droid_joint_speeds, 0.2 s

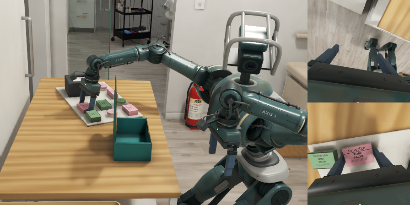R joints 113 39 -123 62 -65 72 -5, 617 -331 884, 19 7 -98, 35 -94 0, 81. L joints 23 116 4 117 125 -103 26, 281 394 1032, 0 0 -100, 0 -100 0, 110. Torso joints 252. Base. Camera 749 1290 1639, -25 -88 -40, -97 23 8

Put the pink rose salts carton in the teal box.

[0.00, 0.00, 0.00, 0.00, 0.00, 0.00, 0.00, 0.29, 0.00, 0.00, 0.00, 0.00, 0.00, 0.00, 0.00, 0.00, 0.000, 0.000, 0.000, 0.00]
